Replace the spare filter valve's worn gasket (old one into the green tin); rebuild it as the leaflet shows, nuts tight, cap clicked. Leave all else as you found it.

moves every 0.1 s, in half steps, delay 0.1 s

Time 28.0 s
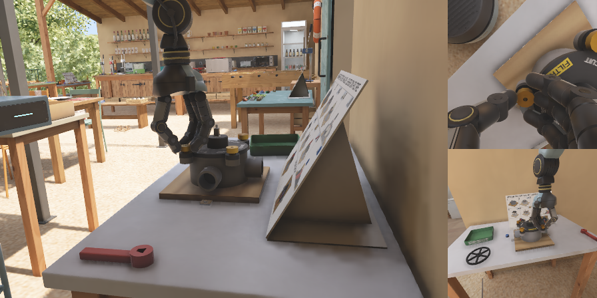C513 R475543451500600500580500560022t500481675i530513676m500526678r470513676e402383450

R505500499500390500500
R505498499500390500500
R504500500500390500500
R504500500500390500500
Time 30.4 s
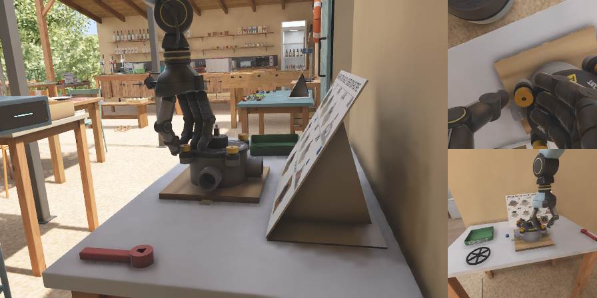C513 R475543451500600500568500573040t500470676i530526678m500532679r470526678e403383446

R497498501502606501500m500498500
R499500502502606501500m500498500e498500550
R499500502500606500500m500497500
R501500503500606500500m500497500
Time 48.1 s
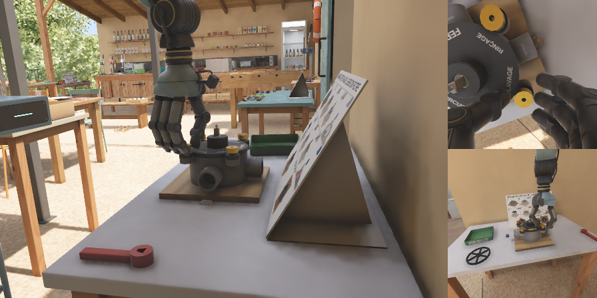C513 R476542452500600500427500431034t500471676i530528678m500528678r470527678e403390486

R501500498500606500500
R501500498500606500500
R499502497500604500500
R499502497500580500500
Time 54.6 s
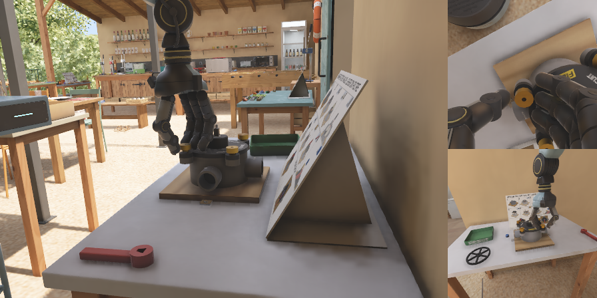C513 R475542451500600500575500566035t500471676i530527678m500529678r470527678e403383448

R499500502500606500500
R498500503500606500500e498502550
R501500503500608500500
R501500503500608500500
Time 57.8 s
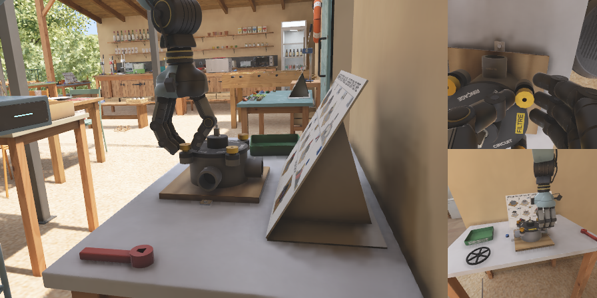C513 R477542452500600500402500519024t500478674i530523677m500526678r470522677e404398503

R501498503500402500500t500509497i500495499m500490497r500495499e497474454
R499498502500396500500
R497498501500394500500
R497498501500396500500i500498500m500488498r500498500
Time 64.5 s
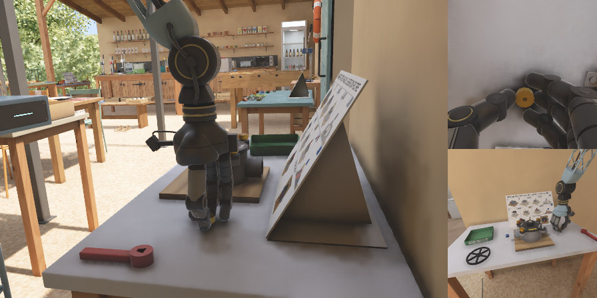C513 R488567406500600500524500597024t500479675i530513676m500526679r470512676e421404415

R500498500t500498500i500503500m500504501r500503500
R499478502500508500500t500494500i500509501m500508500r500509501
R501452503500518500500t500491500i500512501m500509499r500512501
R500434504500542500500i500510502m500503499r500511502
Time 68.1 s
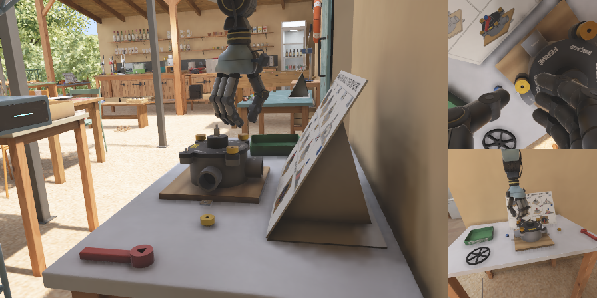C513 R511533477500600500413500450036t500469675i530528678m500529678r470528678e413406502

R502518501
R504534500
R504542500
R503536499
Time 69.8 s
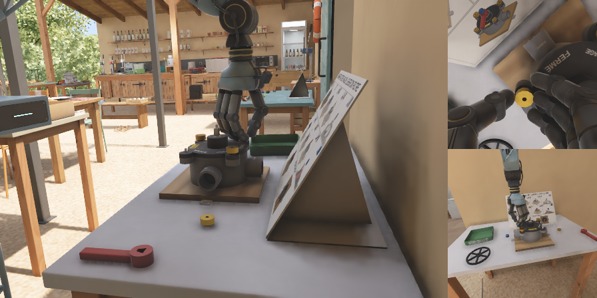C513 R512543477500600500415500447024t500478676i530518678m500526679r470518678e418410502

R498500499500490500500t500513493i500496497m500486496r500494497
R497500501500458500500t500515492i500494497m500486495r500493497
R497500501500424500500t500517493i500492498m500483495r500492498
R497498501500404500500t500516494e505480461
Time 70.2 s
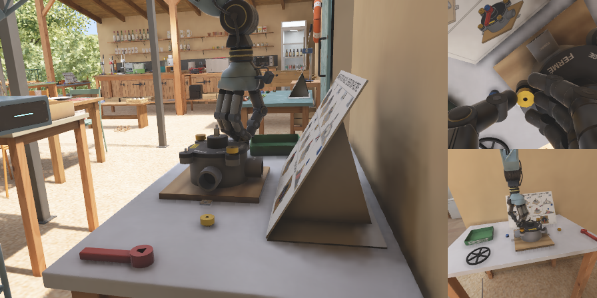C513 R512543478500600500422500437022t500481674i530515675m500526678r470514675e418409501

R496498500500400500500
R497498498500428500500i500498500m500481495r500498500
Rt500516494r500498500
R499500497t500517493i500498500m500480495r500498500
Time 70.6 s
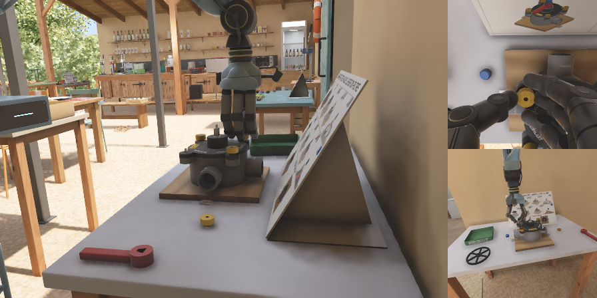C513 R512543478500600500473500404021t500482674i530509674m500526678r470509674e419406494

R499500497500500500500
Rm500479494r500498500
R498500496500486500500t500515494m500480494r500499500
R498500496500450500500t500513495i500501501m500482495r500501501
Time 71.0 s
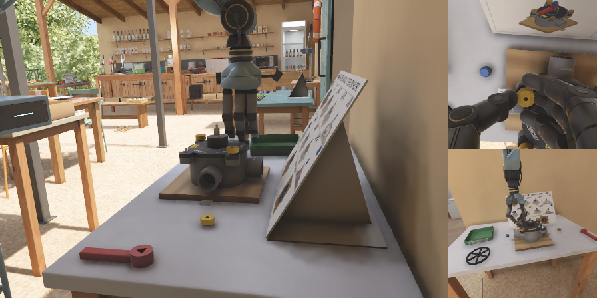C513 R512543478500600499476499403021t500482674i530508674m500526679r470507674e419406493

R496500495500416500500t500511496i500502501r500502501
R496500495500400500500t500511496i500502501r500503501
R497498494500398500500t500510496i500502501m500483495
R499500495502398501500
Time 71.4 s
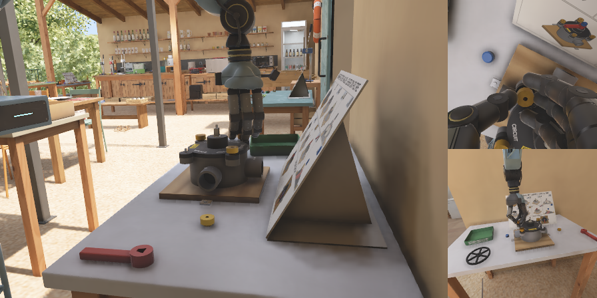C513 R511543478500600499525499403021t500481675i530509675m500526679r470509675e419403487

R499500495502398501500i500502500m500484495
R499500495500396500500t500510496r500501500e506490455
R499500495500394500500i500501500
R499500495500392500500
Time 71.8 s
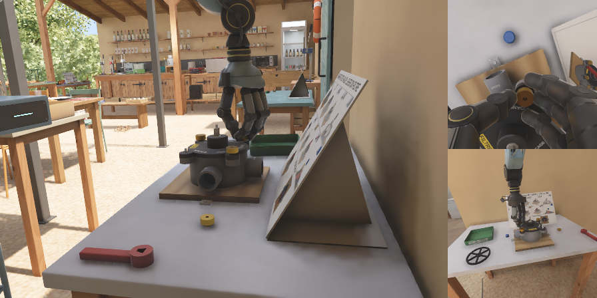C513 R510543478500600500582500443022t500480675i530511675m500525679r470510675e420400477

R501500494500392500500
R501500494500394500500
R501500494500394500500
R503500495500394500500
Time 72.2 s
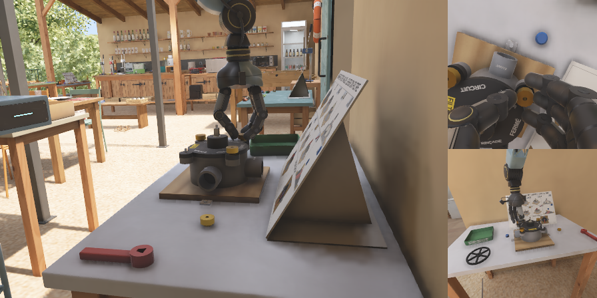C513 R510543477500600500599500515022t500480675i530511675m500525679r470511675e421399467

R503500495500392500500
R505500496500392500500
R504500498500394500500
R504500498500394500500e508508458
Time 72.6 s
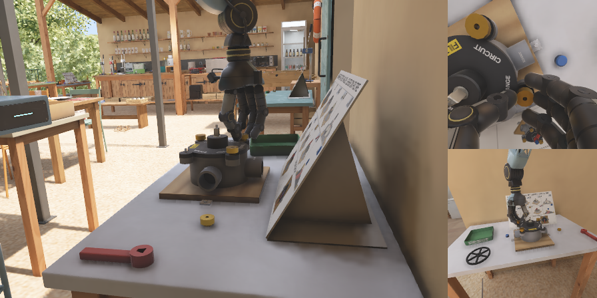C513 R511543476500600500562500579022t500480675i530511675m500525679r470511675e423399457

R504500498500394500500
R503500499500394500500
R504500500500396500500
R504500500498396499500
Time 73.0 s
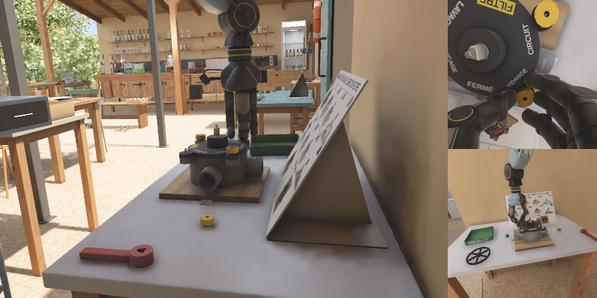C513 R511542476500600500492500600022t500481675i530511675m500525679r470511675e425401448

R503500502498398499500
R502500501500398500500
R502502501500398500500
R501500503500398500500
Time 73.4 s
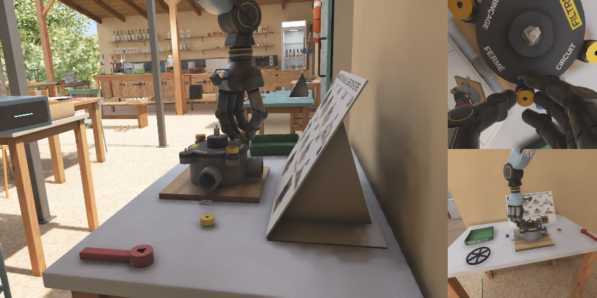C513 R512542476500600500428500569022t500481675i530511675m500525679r470511675e427404439

R501500503500398500500
R499502502500398500500
R499500502500414500500
R499500502500450500500
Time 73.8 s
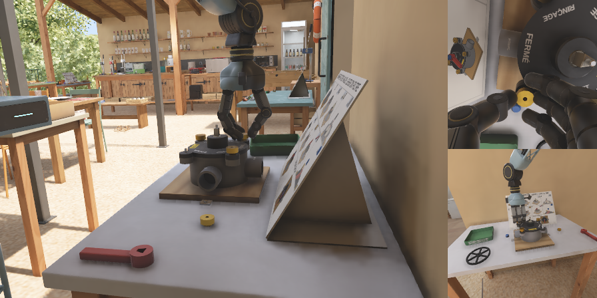C513 R512542477500600500400500504022t500481675i530511675m500525679r470511675e429408429

hold
hold
Rt500508497m500487496
R498502499500510500500t500503499m500494499
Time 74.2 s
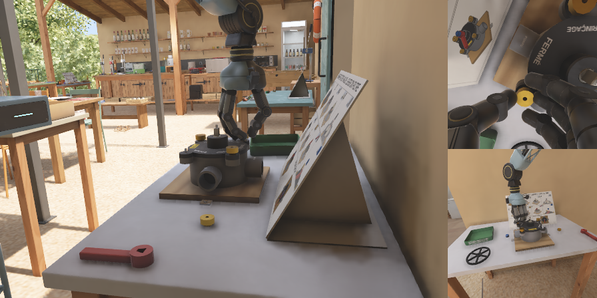C513 R512542477500600500402500482022t500480675i530511675m500525679r470511675e429410426

R498502499500544500500t500499500m500501500
R498500499500580500500i500501500r500501500
R498500499500600500500i500502500m500501500r500502500
R498500496500602500500t500499500m500501500
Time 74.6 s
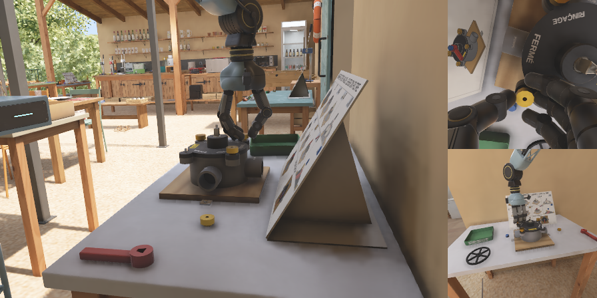C513 R512543477500600500401500510025t500479675i530511675m500527679r470511675e429408430

R498500496500602500500t500498500i500503500m500502500r500503500
R497498498500602500500t500494500i500509501m500505499r500509501
R498498499500602500500t500492500i500512502m500504499r500512502e490480552
R498498499500602500500t500494500i500511502m500501499r500512502
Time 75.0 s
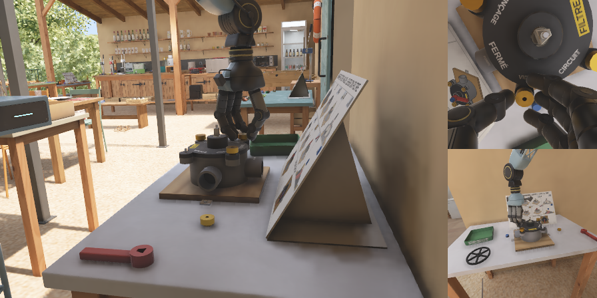C513 R512543476500600500432500573029t500476675i530515676m500529679r470515676e427404439

R498498499500602500500m500498499
R497500501500604500500i500504501m500497500
R498500499500606500500r500502501
R497498501500606500500
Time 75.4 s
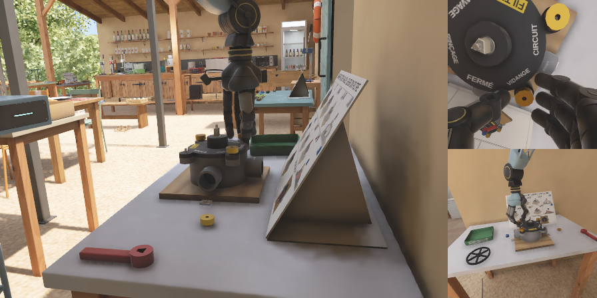C513 R511543476500600500498500600036t500471675i530526678m500529678r470526677e425401449

R497500501500606500500
R497500501500608500500
R499500502500608500500
R500498500500606500500
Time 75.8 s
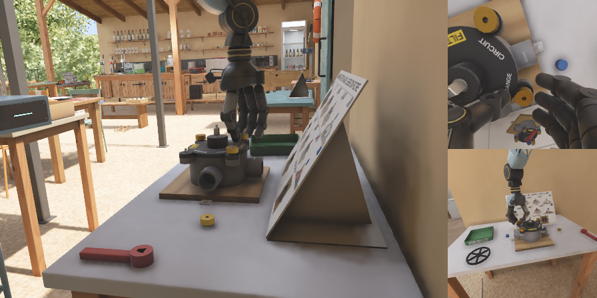C513 R511543476500600500567500574034t500470675i530527678m500528678r470527678e423400458

R499500502502606501500
R499500502502606501500
R499500502500606500500e491504555
R499500502500604500500
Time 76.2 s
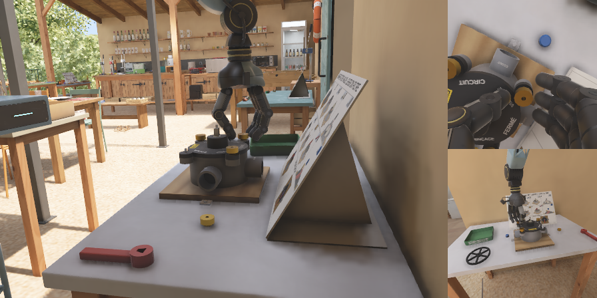C513 R511543477500600501600500508034t500470675i530527678m500528678r470527678e422400467

R501500503500604500500
R502500501500602500500
R502500501500602500500
R501500503500602500500
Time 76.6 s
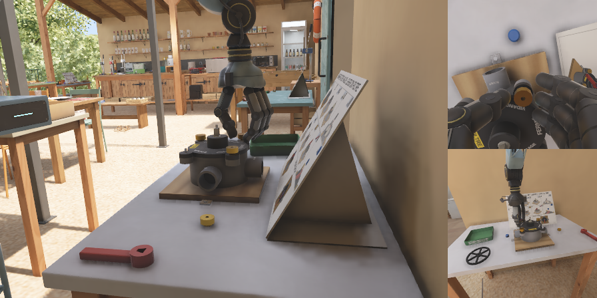C513 R511543477500600500580500439034t500470675i530527678m500528678r470527678e420401477

R500498500500602500500
R502500501500600500500
R502500501500602500500
R503500499500602500500e493520554
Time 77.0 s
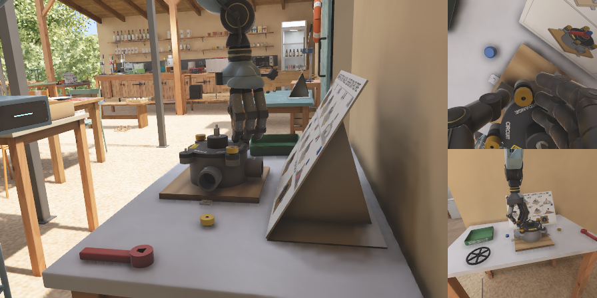C513 R511543477500600500511500401034t500470675i530527678m500528678r470527678e419404489

R501500498500602500500
R501500498500600500500
R501500498500602500500
R501500498500602500500
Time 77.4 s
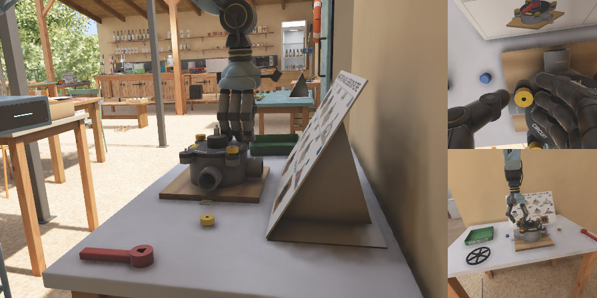C513 R512543477500600500451500413034t500470675i530527678m500528678r470527678e418407496

R500502500500576500500
R500500500500538500500
hold
hold
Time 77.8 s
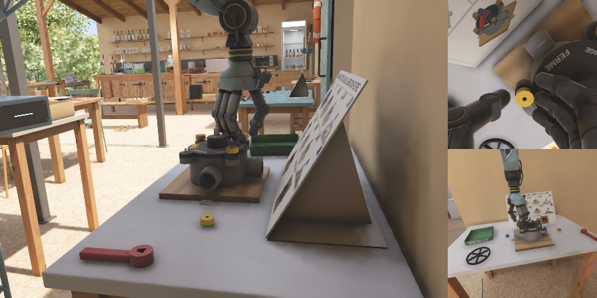C513 R512543477500600500413500450034t500470675i530527678m500528678r470527678e417410503

hold
R501500498500498500500t500501501i500498500m500497500r500497500
R503500499500496500500t500504501i500495500m500493500r500494500
R502500501500496500500t500508500i500491500m500490500r500491500
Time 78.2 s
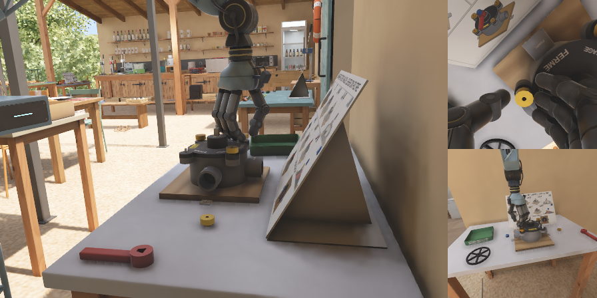C513 R512542477500600500414500450033t500471676i530526678m500527678r470526678e417410503

R501500503500496500500t500511500i500495500m500499499r500494500
R499500502500496500500t500506500i500495500r500494500
R502502501500488500500t500505500i500496500
R500502500500458500500t500503498i500498499m500492498r500498499
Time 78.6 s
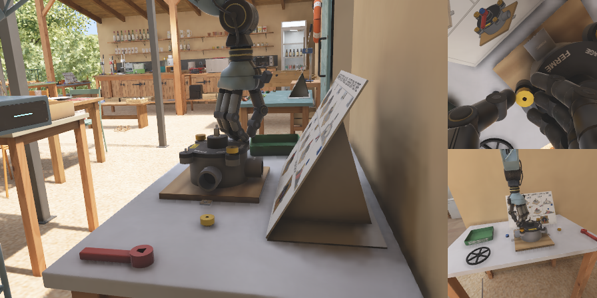C513 R512543477500600500415500447025t500478676i530519678m500527678r470518678e418410502

R497500501500424500500t500508496i500497498m500489498r500497498
R497498501500404500500t500510495i500496498m500487497r500496497
R497498501500398500500t500512495r500496498
R497498501500396500500e503480460
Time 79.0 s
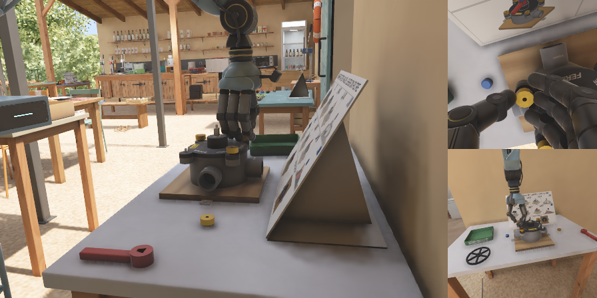C513 R512543478500600500454500411023t500480675i530515676m500526678r470514676e418407497

R496498500500398500500t500511496m500488497
R497498498500398500500i500499500r500499500
R497498498500398500500
R498498496500398500500
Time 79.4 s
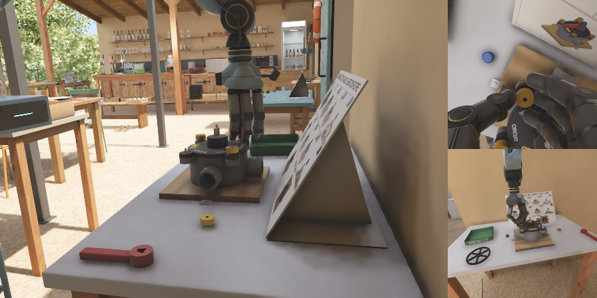C513 R511543478500600500524500403022t500480675i530514676m500526679r470512676e419404488

R498498496500398500500
R498498496500398500500
R499498495502398501500
R500498496502398501500
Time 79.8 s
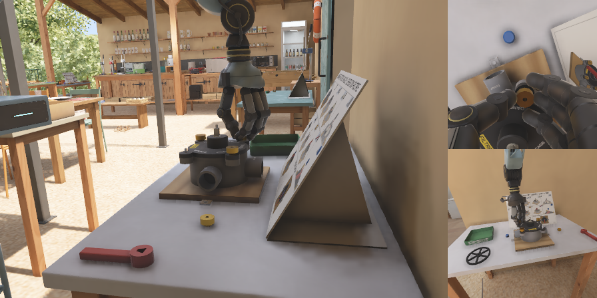C513 R510543478500600499582500443022t500480675i530513676m500526679r470512676e420401479

R501498494500396500500
R501498494500394500500
R501498494500394500500
R503498495500394500500
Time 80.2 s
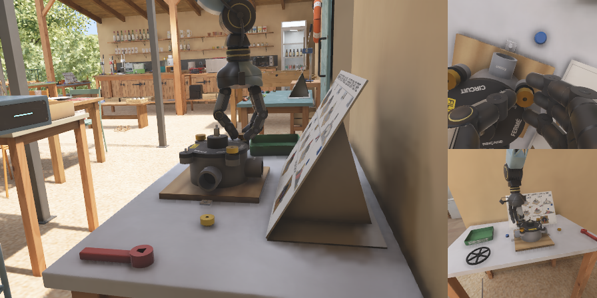C513 R510543477500600500599500513022t500480675i530513676m500526679r470512676e421399469

R502498497500394500500e508502456
R505500496500394500500
R504498498500392500500
R504498498500392500500
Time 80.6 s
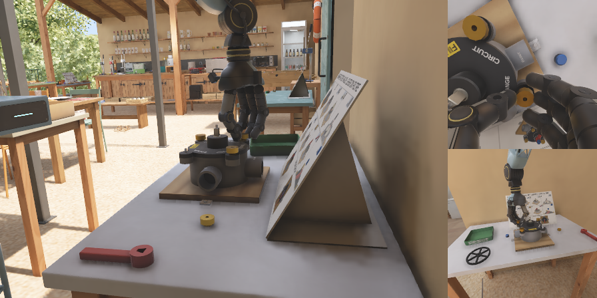C513 R511543476500600500564500577022t500480675i530513676m500526679r470512676e423399459

R505500499499394502500
R505500499499398502500
R504500500500398500500
R504498500500398500500
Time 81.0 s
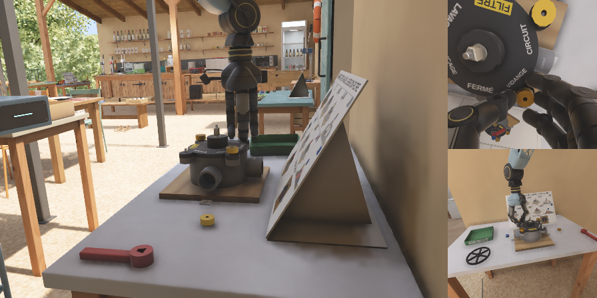C513 R511543476500600500495500600022t500480675i530513676m500526679r470512676e425401449

R503500502500398500500
R503500502500398500500i500499500m500486496r500499500
R503500502500398500500e508512463
R502500504498398499500
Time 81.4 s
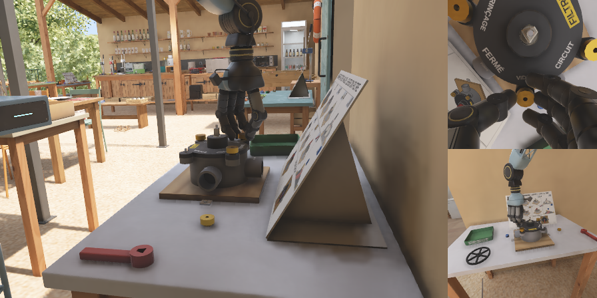C513 R512542476500600500430500572022t500480675i530513676m500526679r470511676e427404439

R502500504498398499500
R501500503500398500500
R501500503500398500500
R499500502501424498500
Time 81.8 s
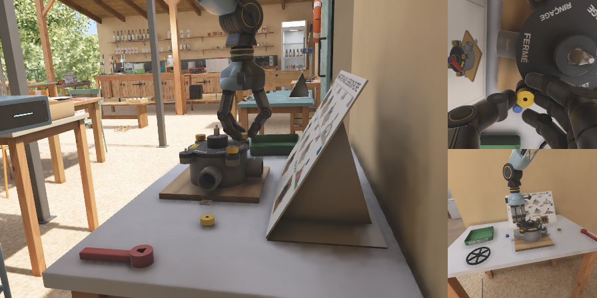C513 R512542477499600500400499508022t500481675i530512676m500526679r470511675e429407432

R499500502501462498500
hold
hold
hold
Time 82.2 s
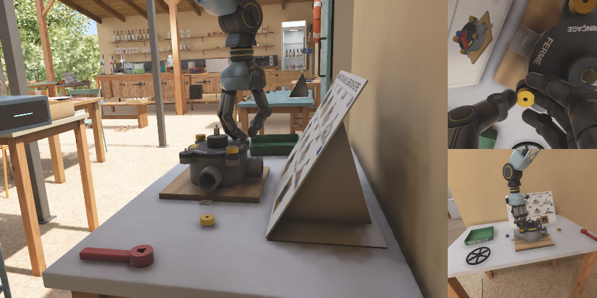C513 R512542477500600500402500482022t500481675i530512676m500526679r470511675e429409427

R498500499500502500500t500505498m500493498
R498500499500510500500t500499500m500500501
R497500498500542500500i500501500m500501500r500501500
R497500498500578500500m500501500
R498500499500598500500t500499500i500502500m500501500r500502500
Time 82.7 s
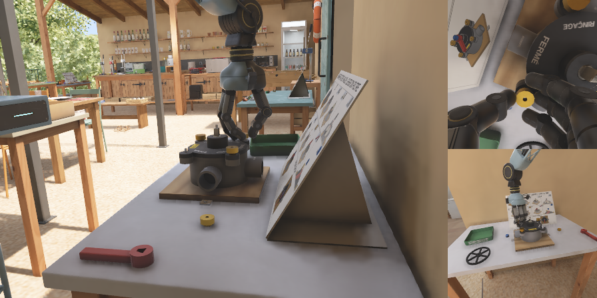C513 R512543477500600500400500494025t500479675i530512676m500527680r470511675e429409429

R499500497500602500500i500503500m500502500r500503500
R499500495500604500500t500496500i500507501m500505500r500507501
R498498496500604500500t500492499i500511501m500506499r500512501
R497498501500602500500t500493500i500511502m500503499r500512502
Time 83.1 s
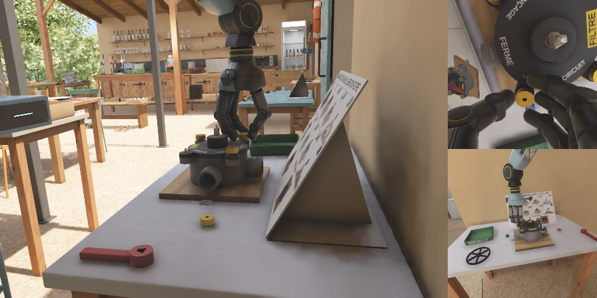C513 R512543476500600500420500560029t500477676i530516676m500529679r470514676e427405437

R498498499500602500500m500499499
R498500499500602500500i500504501m500497500r500505502
R498500499500604500500m500497500r500503501
R497500501500606500500m500497500
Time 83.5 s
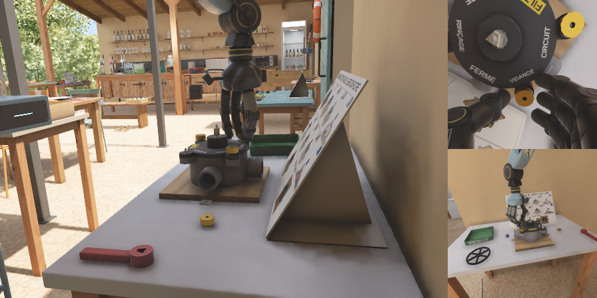C513 R511543476500600500480500598037t500471675i530526678m500531678r470526678e425402446

R497498501500606500500i500501500
R497498501500606500500
R498500499500606500500e489494554
R499500502500606500500
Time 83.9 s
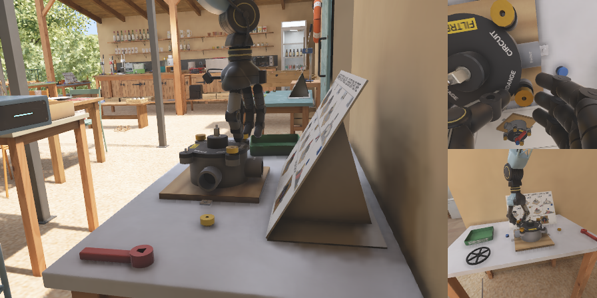C513 R511542476500600500552500586034t500471675i530527678m500528678r470528678e424400455

R499500502500606500500
R499498502500606500500
R499500502500608500500
R498500503500608500500
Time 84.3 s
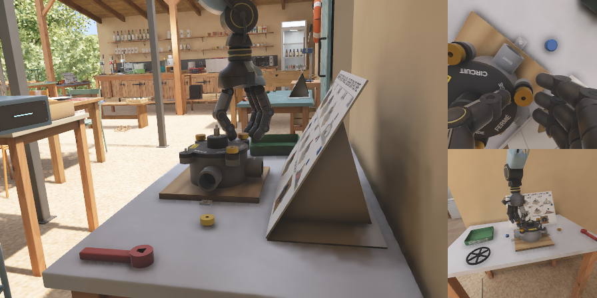C513 R511543476500600500596500527034t500471675i530527678m500528678r470528678e422400466

R499500502500604500500
R499500502500602500500
R502500501500602500500
R501500503500602500500
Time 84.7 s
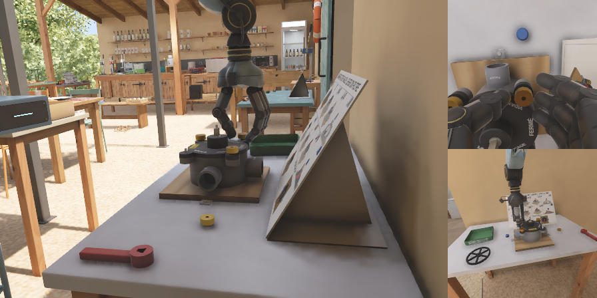C513 R511542477500600500589500455034t500471675i530527678m500528678r470528678e421400475

R502500501500602500500
R502498501500602500500e492512553
R502500501500602500500
R502500501500600500500
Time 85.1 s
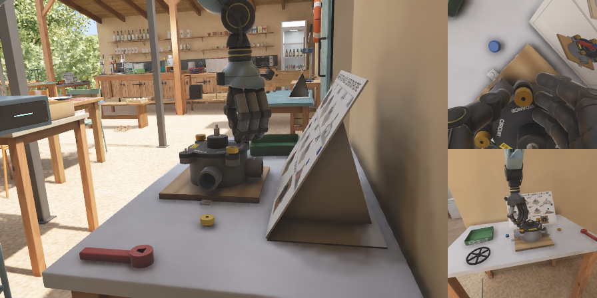C513 R511542477499600500537500407034t500471675i530527678m500528678r470528678e420402484

R500500500500600500500
R501500498500602500500
R501502498500602500500
R503500499500602500500
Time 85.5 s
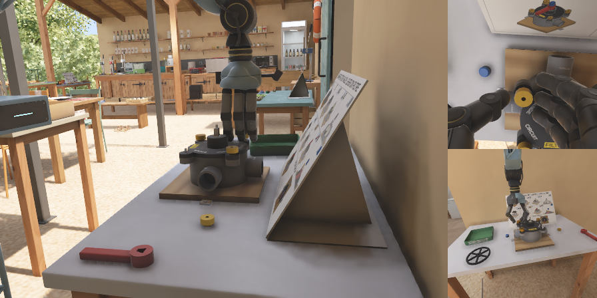C513 R511542477500600500467500406034t500471675i530527678m500528678r470528678e418406494

R501500498500602500500
R501500498500576500500e494522541
R501500498500538500500
hold
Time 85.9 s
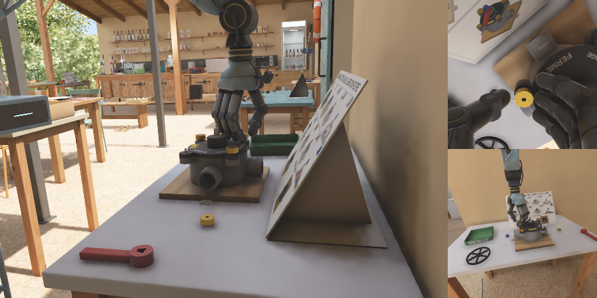C513 R512543477500600500416500446034t500471675i530527678m500528678r470528678e418410502

hold
hold
Rt500501501i500498500m500498500r500497500
R500500500500496500500t500505501i500494500m500494500r500494500
